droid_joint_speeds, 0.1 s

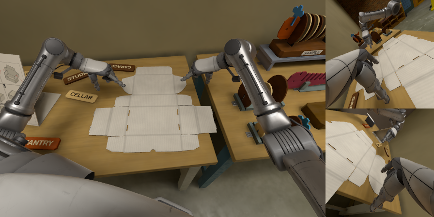R joints 53 8 -28 74 70 -79 -66, 685 95 95, 19 22 -96, -31 94 16, 73, tips 9 -10 133, 17 110 135, 7 47 80, -11 43 71. L joints 2 50 16 111 94 -86 -48, 495 430 108, 9 -19 -98, -42 88 -21, 73, tips 9 10 133, 17 -111 135, 7 -47 80, -11 -43 72. Torso joints 777. Base. Head 22 54. Camera 123 30 626, 55 22 -81, 38 -93 0

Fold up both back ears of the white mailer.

[0.13, -0.10, 0.19, -0.29, 0.28, -0.51, 0.05, 0.30, 0.000, 0.000, 0.000, 0.000, 0.000, 0.000, 0.000, 0.000, 0.000, 0.000, 0.000, 0.000, 0.00, -0.01, 0.00, 0.00, -0.01, 0.00, -0.01, 0.30, 0.000, 0.000, 0.000, 0.000, 0.000, 0.000, 0.000, 0.000, 0.000, 0.000, 0.000, 0.000, 0.006, 0.000, 0.000, 0.00, 0.00, 0.00]
